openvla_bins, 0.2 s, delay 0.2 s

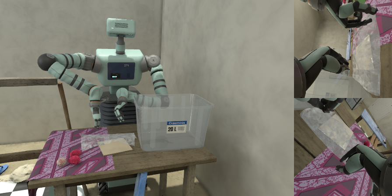R -285 164 1142, -12 87 48, 24 50 -83, 6, tips 12 25 104, 13 52 105, 5 36 63. L -141 128 1121, 36 89 -30, 42 13 90, 0, tips 12 -35 104, 18 -42 105, 3 -41 105. Camera 1109, 2 -97 -24

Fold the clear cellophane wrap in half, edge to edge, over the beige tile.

128 128 128 128 128 128 20 128 128 128 128 128 128 128 128 128 126 143 133 129 127 130 0 128 128 128 128 128 128 128 128 128
